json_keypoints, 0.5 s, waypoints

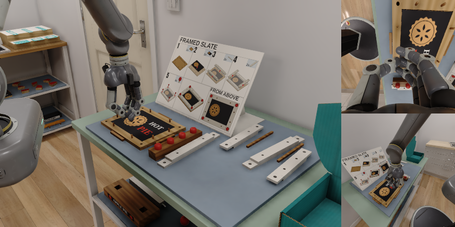R 392 316 103, 0 -1 -100, 92 40 0, 0, tips 0 -5 172, 30 3 175, 0 12 178, -30 3 175. Base. Camera 298 -665 563, 22 87 -43, 96 -27 -4
{"arm": {"points": [392.0, 317.1, 223.4, 382.8, 312.3, 103.4, 401.2, 320.3, 103.3], "thumb": [0.0, -4.7, 172.4], "index": [30.3, 2.6, 174.9], "middle": [0.0, 12.4, 178.3], "ring": [-30.3, 3.0, 175.0]}, "base": [0.0, 0.0, 0.000]}

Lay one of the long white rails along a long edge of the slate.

{"arm": {"points": [389.1, 318.7, 202.3, 379.9, 314.8, 82.3, 398.0, 323.4, 82.3], "thumb": [0.0, -10.0, 173.3], "index": [30.3, 8.3, 177.4], "middle": [0.0, 11.9, 178.0], "ring": [-30.3, 8.7, 177.5]}}
